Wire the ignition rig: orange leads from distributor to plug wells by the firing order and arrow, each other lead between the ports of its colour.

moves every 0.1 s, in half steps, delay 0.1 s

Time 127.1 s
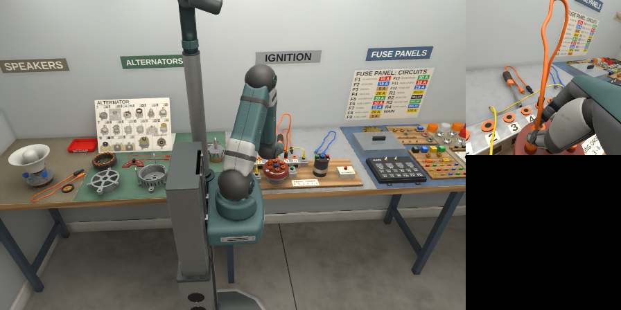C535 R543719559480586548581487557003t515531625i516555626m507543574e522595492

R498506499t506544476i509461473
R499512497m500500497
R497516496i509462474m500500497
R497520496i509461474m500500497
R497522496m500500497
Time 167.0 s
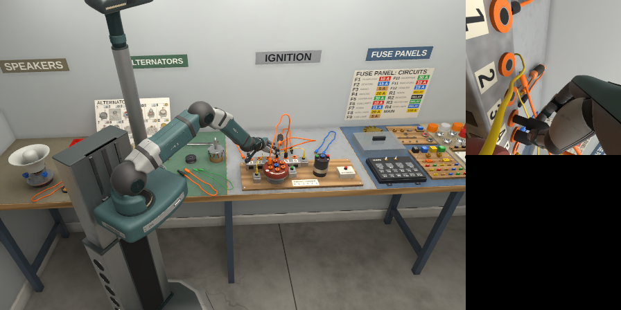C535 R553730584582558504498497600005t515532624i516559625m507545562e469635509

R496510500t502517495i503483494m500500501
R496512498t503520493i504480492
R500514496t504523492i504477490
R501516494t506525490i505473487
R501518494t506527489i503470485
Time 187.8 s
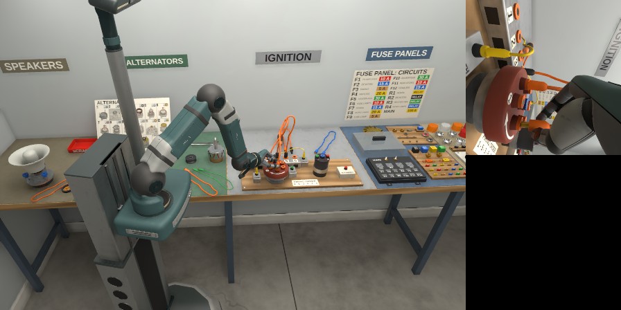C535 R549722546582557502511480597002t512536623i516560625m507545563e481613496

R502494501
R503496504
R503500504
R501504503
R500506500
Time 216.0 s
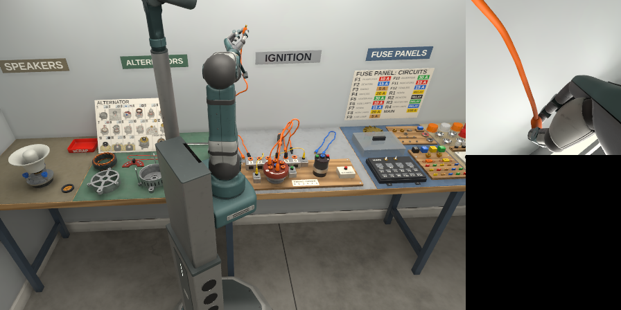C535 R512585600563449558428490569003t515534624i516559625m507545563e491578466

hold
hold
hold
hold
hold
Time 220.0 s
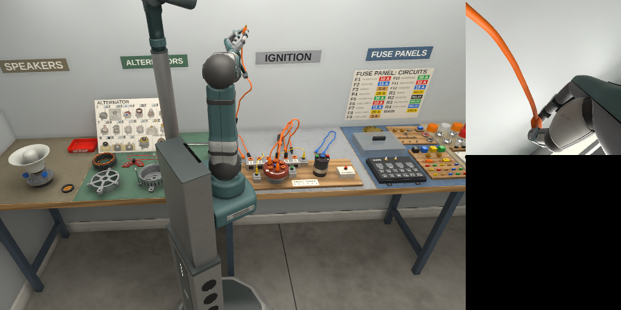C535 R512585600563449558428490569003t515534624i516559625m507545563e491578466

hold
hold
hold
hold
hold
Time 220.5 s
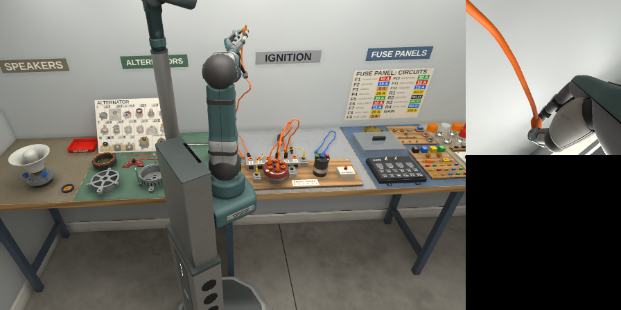C535 R512585600563449558428490569003t515534624i516559625m507545563e491578466

hold
hold
hold
hold
hold
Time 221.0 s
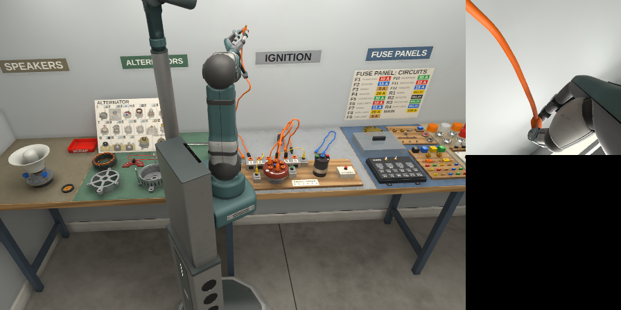C535 R512585600563449558428490569003t515534624i516559625m507545563e491578466

hold
hold
hold
hold
hold
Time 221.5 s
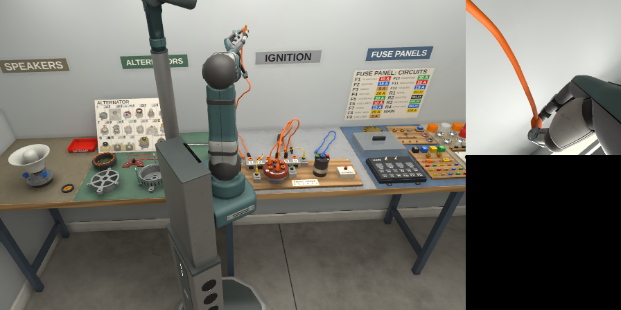C535 R512585600563449558428490569003t515534624i516559625m507545563e491578466

hold
hold
R495546497496500498500
R489592495492498498500
R487608496492498498500
R487610496492498498500t503514496
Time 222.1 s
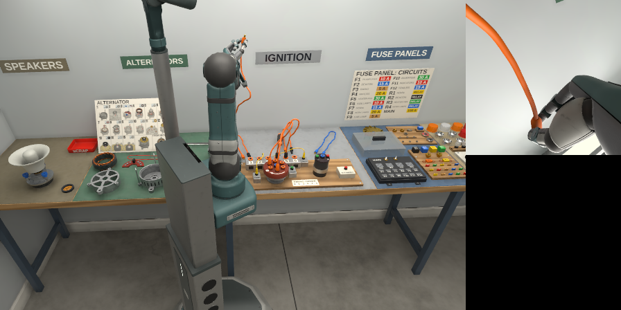C535 R510598599563451561428493569003t515534624i516559625m507545563e491578468

R487608494487500496500
R489604495480500495500
R492598494469500496500t502515495
R497592492456502494500t502518494i503483493
R500580491446502492500t502521492i503479491
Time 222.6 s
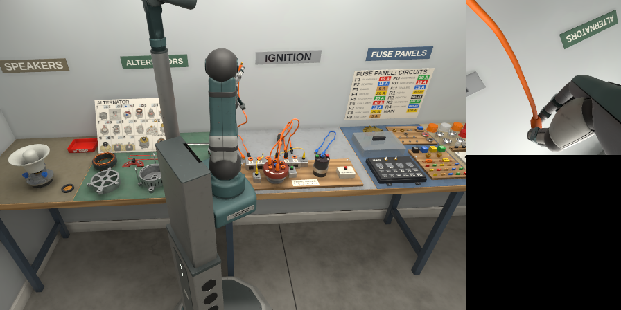C535 R507628598560462570428510568004t516533624i516559625m507545563e492578478

R501568489442502492500t503524490i504476489
R502558486442500492500t503528488i505474487
R504550482443500495500t504530486i506471485
R505540476442500496500t504531486i506470484
R505534471442498496500
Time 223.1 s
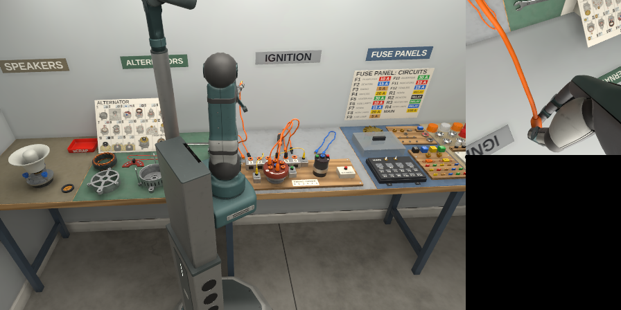C535 R508646594559498581430549552003t516534624i516558625m507545563e491578468

R507534468441498498500
R509536467440500500500
R516540468440500500500
R521546466439502502500
R527550467440504504500
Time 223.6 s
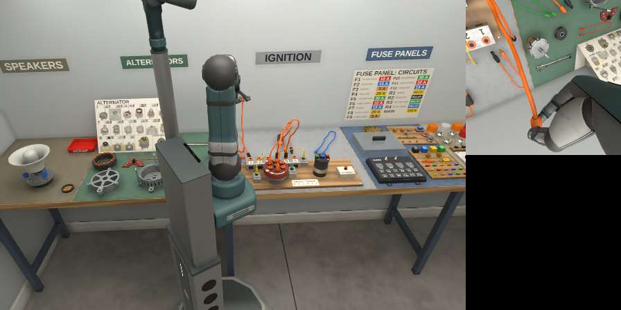C535 R510658585559539571432571517003t516534624i516558625m507545563e491578464

R531556468442506505500
R533560474441506507500
R533562483443506508500
R531564491442506510500
R529566496442506510500
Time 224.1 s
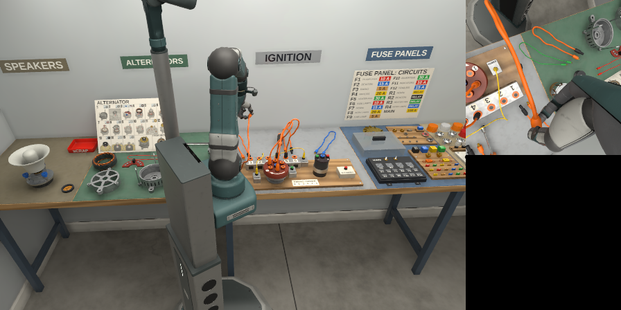C535 R518675577558573537428567482003t516534624i516558625m507545563e494579484

R528566502444506511500
R526566506443506512500
R526566506443506512500
R526566506445506513500
R527564504445506513500
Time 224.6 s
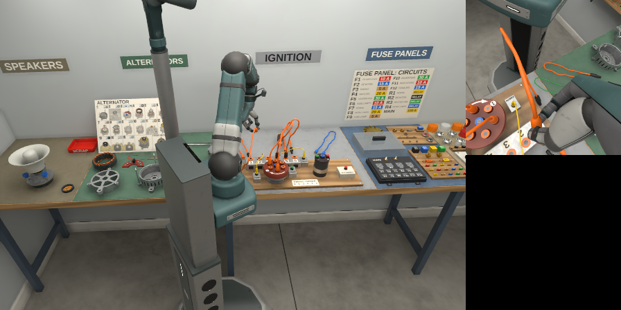C535 R526693576550586489420541456003t516534624i516558625m507545563e502593518

R528564502446506516500
R528564502446506516500
R529562501448508515500
R531556495459508511500
R532548489474508508500
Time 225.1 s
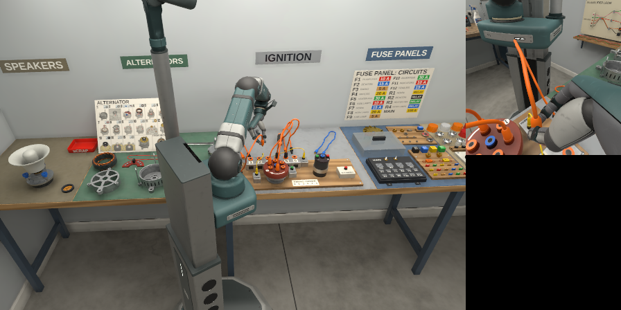C535 R534710575536575445414504450003t516534624i516558625m507545563e514626544

R529536481487508505500t502528488i505472486
R525526481497508501500t501521492i504479491m500500499
R514514489t500513496i502486495
hold
hold
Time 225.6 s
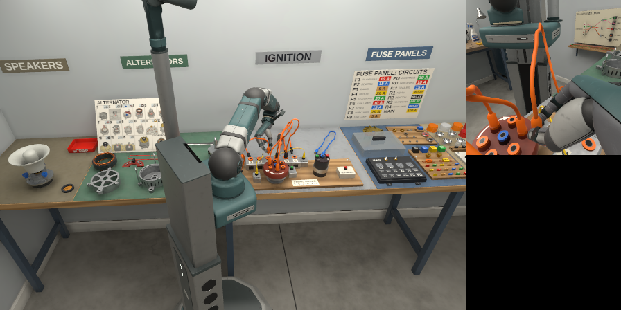C535 R540718571530571437411497455003t515534624i516559625m507545562e521639547

hold
hold
hold
hold
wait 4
R513502491500504500500
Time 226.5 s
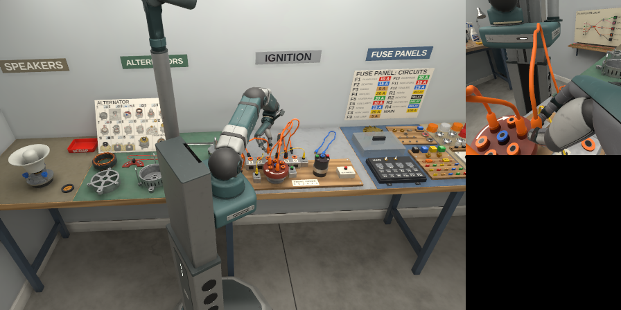C535 R540717571530571437411498455004t515533624i516559625m507545562e521639547

R524506483500508500500
R529508481500508500500
R527508482500508500500
R527508482500508500500
R524506483500508500500
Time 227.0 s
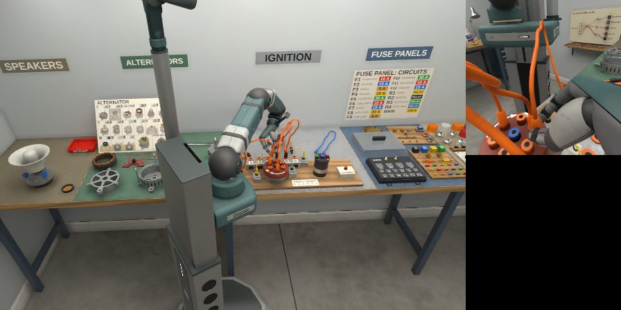C535 R545719567526571435408498460004t515533624i516559625m507545562e525639545

R515504487
R504500495
hold
hold
R500500500
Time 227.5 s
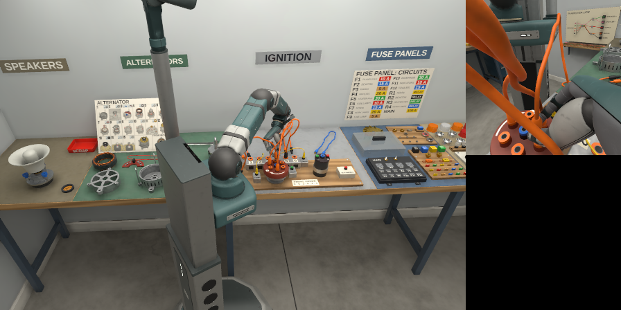C535 R549720564524571434407498464004t515533624i516559625m507545562e528639544

hold
hold
hold
hold
hold
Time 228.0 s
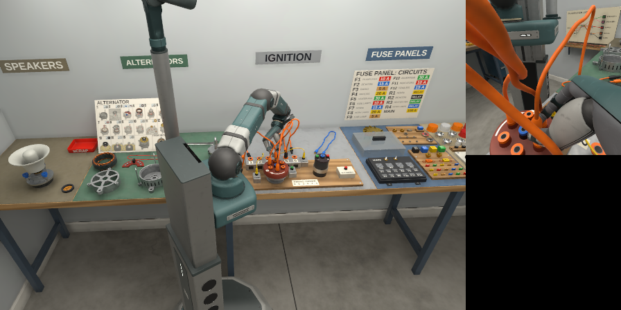C535 R549720564524571434407498464004t515533624i516559625m507545562e528639544

hold
hold
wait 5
R500502500
R500506500
hold
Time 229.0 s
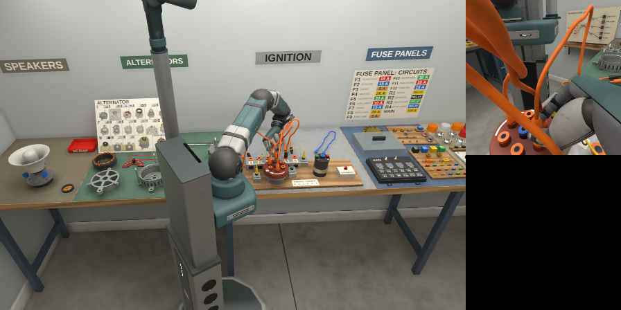C535 R549720565524571434407498464004t515533624i516559625m507545562e528639544

R501502503
R501502503
R499504502
R500504500
R500504500
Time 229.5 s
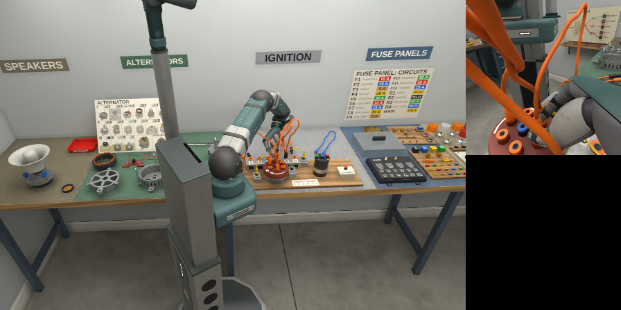C535 R549722565524571434407498464004t515533624i516559625m507545562e528640544

R501504498
R501506498
R499506497
Rt501516495i503484494m500500501
R501504498
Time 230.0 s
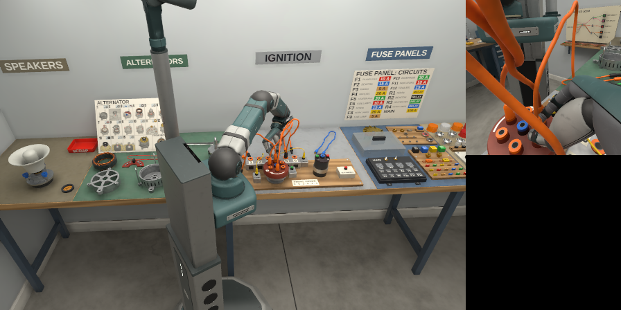C535 R548723565524571434407498464004t515533624i516559625m507545562e528641544

R504506497t502520493i504481492
R504508497t502523491i504478490
R504508500t502526489i503475488
Rt503528488i503472486
R501506503t504531486i506469484
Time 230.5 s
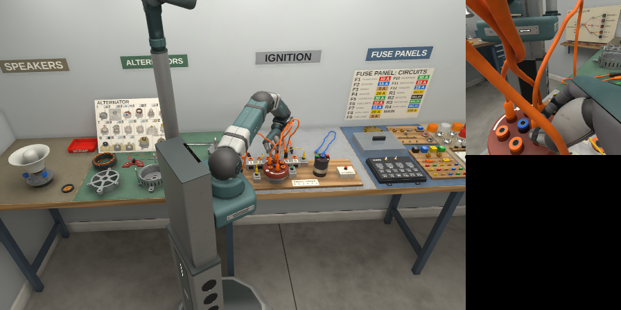C535 R549724565524571434407497464003t515534624i516558625m507545563e529642545

hold
R501506498
R501506498500500500500
hold
hold
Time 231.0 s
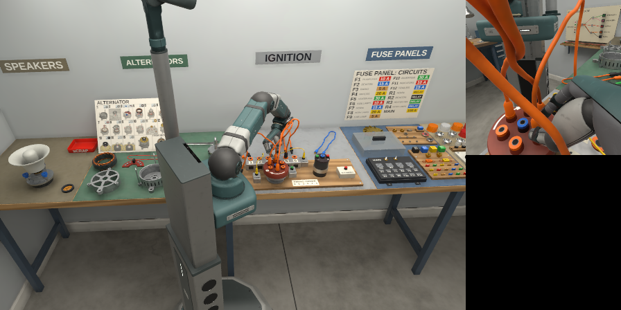C535 R549724565524571434407497464002t515535624i517558625m507545563e529642545

hold
R500502500t502516494i502484493
R500500500t499500500i500499500
Rt500498500i500502500
R500500500501498503500t500496500i500504500
R501492498506494510500
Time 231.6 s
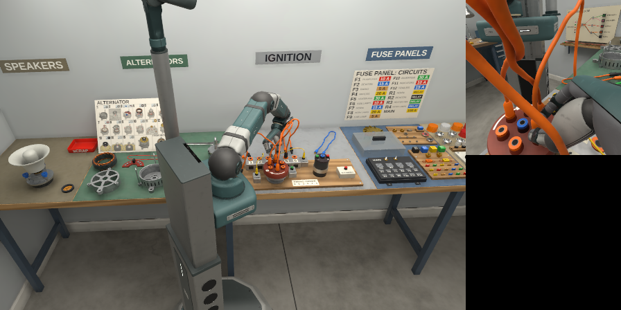C535 R549724565524571434407497464005t514533624i517560625m507545563e528642545

R502484496510488516500
R501480494513484520500
R500480496514484518500t500499500m500499505
R501488498508490511500t501499500i499501500m500498507
Rm500498507
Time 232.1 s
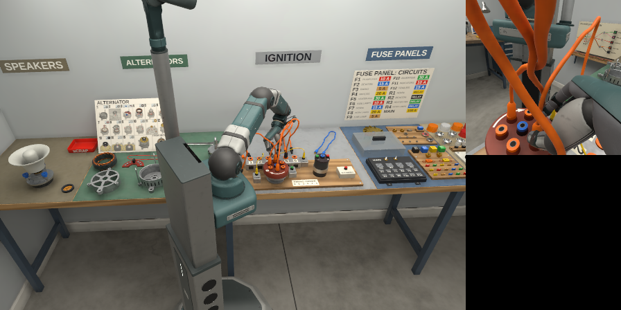C535 R549720564520580444412489453009t514530624i516563625m507545564e528636543

R502500501500500500500m500498504
R500500500500500500500m499499503
Rt500504500i500496500m499501504
hold
Rt500504500
